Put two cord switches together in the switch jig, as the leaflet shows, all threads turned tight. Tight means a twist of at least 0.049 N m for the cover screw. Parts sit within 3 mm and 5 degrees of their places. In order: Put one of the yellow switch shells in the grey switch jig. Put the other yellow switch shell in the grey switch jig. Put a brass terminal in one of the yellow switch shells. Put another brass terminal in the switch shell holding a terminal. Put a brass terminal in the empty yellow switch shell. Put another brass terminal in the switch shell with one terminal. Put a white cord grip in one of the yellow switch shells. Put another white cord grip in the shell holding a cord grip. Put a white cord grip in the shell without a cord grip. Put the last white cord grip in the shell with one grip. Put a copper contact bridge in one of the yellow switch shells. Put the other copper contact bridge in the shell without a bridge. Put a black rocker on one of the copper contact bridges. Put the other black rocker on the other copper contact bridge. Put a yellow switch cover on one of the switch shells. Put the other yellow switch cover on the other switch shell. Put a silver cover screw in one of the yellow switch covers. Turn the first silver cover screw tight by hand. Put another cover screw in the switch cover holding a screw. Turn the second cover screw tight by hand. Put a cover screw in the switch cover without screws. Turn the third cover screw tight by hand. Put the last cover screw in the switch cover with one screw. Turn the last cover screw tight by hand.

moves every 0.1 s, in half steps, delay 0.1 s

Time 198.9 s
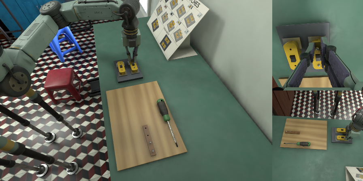C555 R491624393499600499594501533012e404576413

R495500495502374502500e490478498
R495500495500374502500
R497500495500390502488e494480497
R500500498500474500500
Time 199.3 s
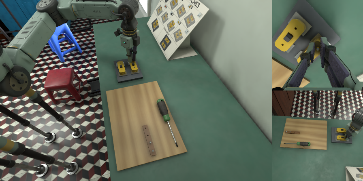C555 R490624392499600499538501593009e402572413

R502500502500562500500e504508501
R503500507498614498500
R505500505498626498500e504520503
R506500503500624498500
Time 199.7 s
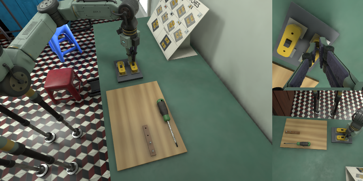C555 R490624393500600499584501554006e403575413

R506500501500608500510e510512500
R502500500500530500506
R496500499500438500500e496488499
R494500499502386500500
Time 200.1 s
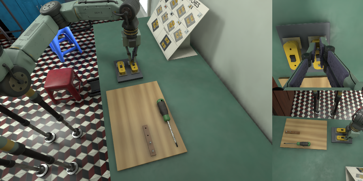C555 R491624393499600499594501533012e404576413

R495500495500374502500e490478498
R497500493500376502500
R497500495500390502488e494478497
R500500500500474500500
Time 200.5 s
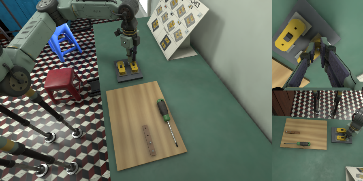C555 R490624392499600499538502593009e403572413

R501500504500562498500
R503500505500614498500e504520503
R505500505500626500500
R506500503500624500500e506516501
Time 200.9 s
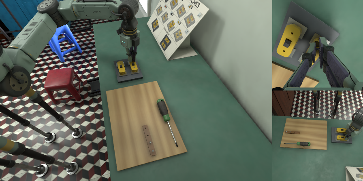C555 R490624393499600499584501554006e403575413

R506500501498608500510
R502498500500526500506e500500500
R496500499500438500500
R492500499502386500500e488482500
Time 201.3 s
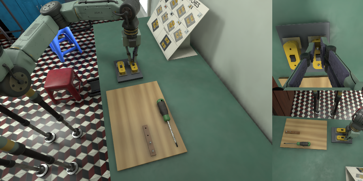C555 R491624393499600499594501533012e404576413

R493500495500374500500e490478498
R497500493500374500500e494476497
R497500495500390502488
R500500500500470502500
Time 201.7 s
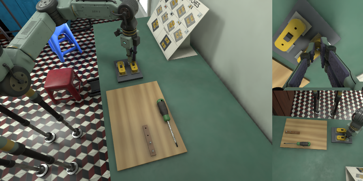C555 R490624392500600499537501593009e402572413

R501500504500554500500e504508501
R503500505500602498500
R503500505498614498500e502516502
R506500503498616500500
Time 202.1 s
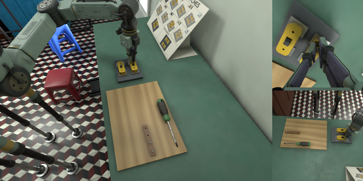C555 R490624393500600499579501561006e403575413

R506500503500610500500e510512500
R504500501500572498500
hold
R500500500500504500500
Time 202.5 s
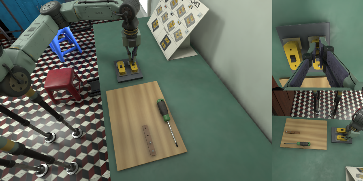C555 R491624393500600499599501514005e404577413

hold
R500500500500492500510
R498500500500456500506
R494500497500414500500e496488499
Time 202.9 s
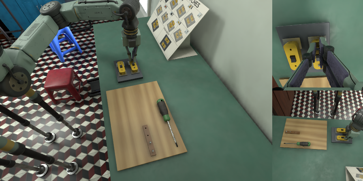C555 R491624393499600499597501525011e404577413

R494500497500392502500
R494500497500386502500e490478498
R497500495502384500500
R497500495502400500488
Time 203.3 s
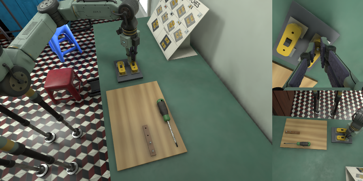C555 R490624392499600499551501586012e403573413

R500500498500480500500e498496500
R501500504498564500500
R503500505498614500500e508516501
R505500505498626500500
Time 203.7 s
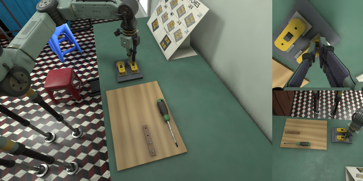C555 R490624393499600499569501572006e403574413

R508500503500628498500e506514501
R506500501500612498510
R502500500500530500506
R496500499500436500500e496492499
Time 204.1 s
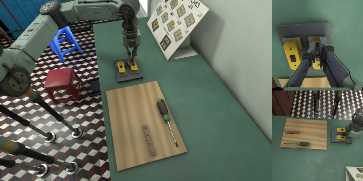C555 R491624393499600499599501516010e404577413

R494500499502386500500
R493500495502374500500e490478498
R495500493500372502500e494476497
R497500495500388502488
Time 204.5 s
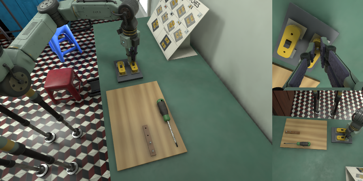C555 R490624392499600499554501584012e403573413

R500500500500472500500
R501500504500562498500e502512502
R503500505498614500500
R505500505498626500500e508518501
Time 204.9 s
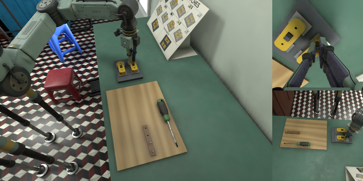C555 R490624393499600499569501572006e403574413

R508500503498628500500
R506500503500610498510e504510501
R500500500500528498506
R496500499502438500500
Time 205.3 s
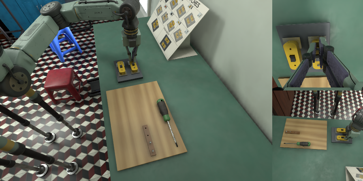C555 R491624393499600499599501516010e404577413

R494500497500384502500e492482499
R495500495500374502500
R495500495502376500500e494476497
R497500495502388500488
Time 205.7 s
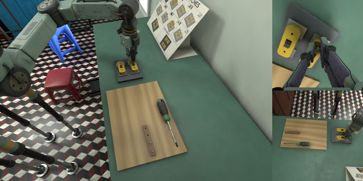C555 R490624392499600499554501584012e403573413

R500500498500472500500e498494500
R502500502498562500500
R503500505498616500500e504520503
R505500505498626500500
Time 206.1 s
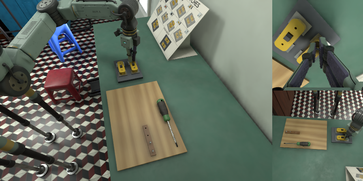C555 R490624393499600499569501572006e403575413

R506500503500626498500e506516501
R506500501500608498510
R502500500500530500506
R498500500500440500500e496490499
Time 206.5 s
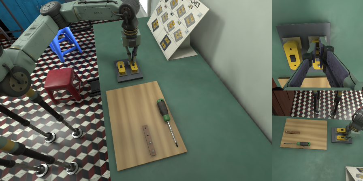C555 R491624393499600499599501517010e404578413

R494500499500386500500
R492500497500372502500e490476498
R495500493500372502500e494476497
R497500495502388502488
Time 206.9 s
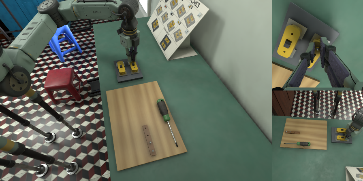C555 R490624392499600499554501584012e403573413

R498500498500468500500
R502500502500554500500e500510502
R503500505498604498500
R505500505498614498500e508516501
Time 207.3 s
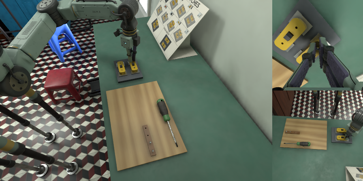C555 R490624392499600499566501576006e403575413

R505500505500616500500
R506500503500606500500e508508499
R504500501500570500500
R502500500500530498500
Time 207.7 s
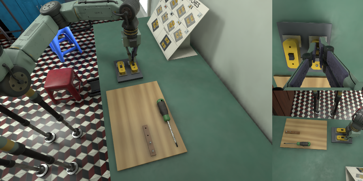C555 R491624393499600499599501516006e404577413

hold
hold
hold
R496500499500454502510
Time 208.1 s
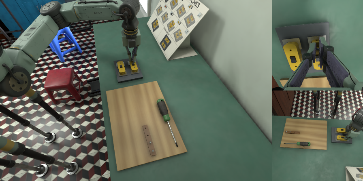C555 R491624393500600499599500513006e404577413

R494500497500410502506e496490499
R494500497500386502500
R494500497500386500500e492480499
R497500495502386500500
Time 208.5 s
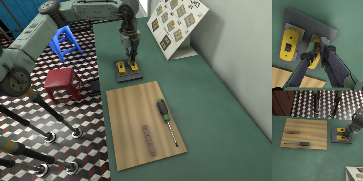C555 R490624393499600499567501574012e403575413

R497500495502402502488e496480497
R500500498500480500500
R501500504498566500500e500512502
R503500505498616500500
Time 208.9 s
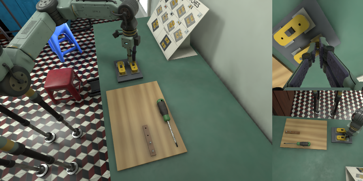C555 R490624392499600499552501585006e403574413

R505500505498626498500e508518501
R508500503498628498500
R506500501500610498510e504512501
R502500500500528500506
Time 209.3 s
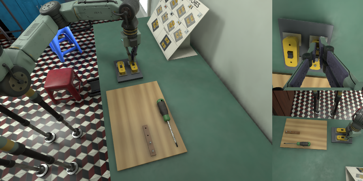C555 R491624393499600499598501517007e404578413

R496500499502438500500e496488499
R494500499502386502500
R493500495502374502500e490478498
R495500493500374500500e494476497
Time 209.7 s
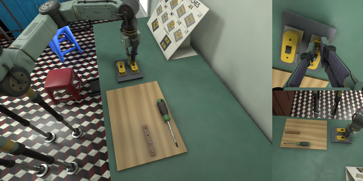C555 R490624393499600499572501570012e403575413

R497500495500388500488
R500500500500470500500
R502500502500562500500e504510501
R503500505498616500500
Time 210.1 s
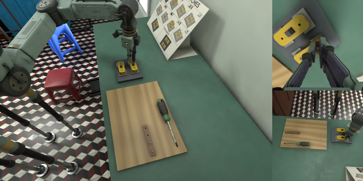C555 R490624392499600499552501586006e403574413

R505500505498626500500e506514501
R508500503498628498500
R506500501500610498510
R500500500500528500506e502504500
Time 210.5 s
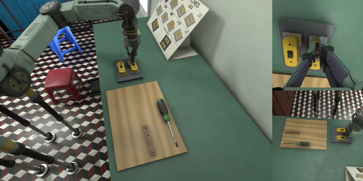C555 R491624393499600499599501517007e404578413

R496500499500436500500
R494500499502384500500e492480499
R494502497502376502500e490478498
R495500495500376502500
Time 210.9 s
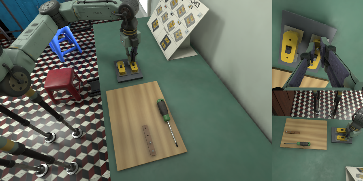C555 R490624393499600499571501570012e403575413

R497500495500390500488e496480497
R500500498500472500500
R502500502500560500500e504508501
R503500505498614500500
